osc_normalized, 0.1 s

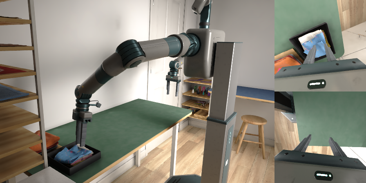R 396 -282 930, 0 0 -100, 100 -9 0, 80. L 361 753 877, -7 18 -98, -97 21 10, 37. Base. Camera -467 1376 1396, 59 -77 -24, -79 -61 2

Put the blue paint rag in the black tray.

[0.000, 0.000, 0.000, 0.000, 0.000, 0.000, -0.25, 0.001, 0.009, -0.004, -0.031, -0.022, 0.103, 0.42, 0.000, 0.000, 0.000]
